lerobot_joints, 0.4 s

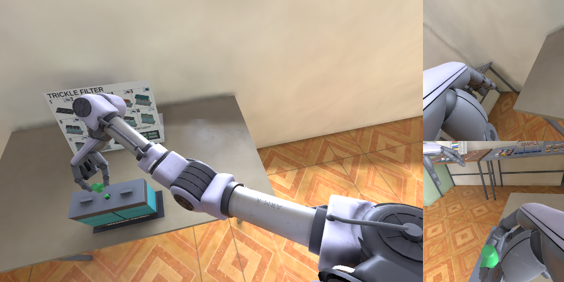R joints 58 -15 53 44 -108 -14, 577 41 1049, -63 27 -73, 50 86 -11, 16, tips 15 26 124, 22 69 125, 5 45 63, -12 43 55, -28 40 50. L joints 9 26 129 0 -86 23, 502 409 1070, 29 21 -93, -91 -25 -34, 96, tips 15 12 123, 26 -105 124, 5 -106 125, -16 -106 122, -40 -102 103. Torso joints 477. Base. Head -46 57. Camera 209 -50 1577, 38 -39 -84, -72 -70 0
{"right_j1.pos": 58.5, "right_j2.pos": -15.5, "right_j3.pos": 52.6, "right_j4.pos": 44.2, "right_j5.pos": -107.8, "right_j6.pos": -13.7, "right_grip.pos": 17, "right_thumb_x.pos": 14.9, "right_thumb_y.pos": 25.8, "right_thumb_z.pos": 124.2, "right_index_x.pos": 22.4, "right_index_y.pos": 68.5, "right_index_z.pos": 125.1, "right_middle_x.pos": 5.0, "right_middle_y.pos": 44.9, "right_middle_z.pos": 63.2, "right_ring_x.pos": -11.8, "right_ring_y.pos": 43.1, "right_ring_z.pos": 55.2, "right_little_x.pos": -27.8, "right_little_y.pos": 40.3, "right_little_z.pos": 50.5, "left_j1.pos": 9.2, "left_j2.pos": 25.9, "left_j3.pos": 129.0, "left_j4.pos": -0.1, "left_j5.pos": -86.1, "left_j6.pos": 22.8, "left_grip.pos": 100, "left_thumb_x.pos": 15.0, "left_thumb_y.pos": 12.0, "left_thumb_z.pos": 123.1, "left_index_x.pos": 25.9, "left_index_y.pos": -105.4, "left_index_z.pos": 124.4, "left_middle_x.pos": 5.0, "left_middle_y.pos": -106.2, "left_middle_z.pos": 125.3, "left_ring_x.pos": -16.1, "left_ring_y.pos": -106.3, "left_ring_z.pos": 121.7, "left_little_x.pos": -39.7, "left_little_y.pos": -102.0, "left_little_z.pos": 103.2, "t1.pos": 477.1, "forward.pos": 0.0, "left.pos": 0.0, "turn_left.pos": 0.0, "pan.pos": -45.9, "tilt.pos": 57.3}

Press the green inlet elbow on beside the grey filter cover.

{"right_j1.pos": 57.5, "right_j2.pos": -15.4, "right_j3.pos": 48.6, "right_j4.pos": 44.2, "right_j5.pos": -104.9, "right_j6.pos": -16.3, "right_grip.pos": 1, "right_thumb_x.pos": 19.6, "right_thumb_y.pos": 52.0, "right_thumb_z.pos": 115.9, "right_index_x.pos": 20.4, "right_index_y.pos": 43.5, "right_index_z.pos": 116.0, "right_middle_x.pos": 5.0, "right_middle_y.pos": 44.9, "right_middle_z.pos": 63.1, "right_ring_x.pos": -11.7, "right_ring_y.pos": 43.1, "right_ring_z.pos": 55.2, "right_little_x.pos": -27.5, "right_little_y.pos": 39.9, "right_little_z.pos": 50.9, "left_j1.pos": 9.2, "left_j2.pos": 25.9, "left_j3.pos": 129.0, "left_j4.pos": 0.0, "left_j5.pos": -86.1, "left_j6.pos": 22.8, "left_grip.pos": 100, "left_thumb_x.pos": 15.0, "left_thumb_y.pos": 12.0, "left_thumb_z.pos": 123.1, "left_index_x.pos": 25.9, "left_index_y.pos": -105.4, "left_index_z.pos": 124.4, "left_middle_x.pos": 5.0, "left_middle_y.pos": -106.2, "left_middle_z.pos": 125.3, "left_ring_x.pos": -16.1, "left_ring_y.pos": -106.3, "left_ring_z.pos": 121.7, "left_little_x.pos": -39.7, "left_little_y.pos": -102.0, "left_little_z.pos": 103.2, "t1.pos": 477.1, "forward.pos": 0.0, "left.pos": 0.2, "turn_left.pos": 0.0, "pan.pos": -45.8, "tilt.pos": 57.3}
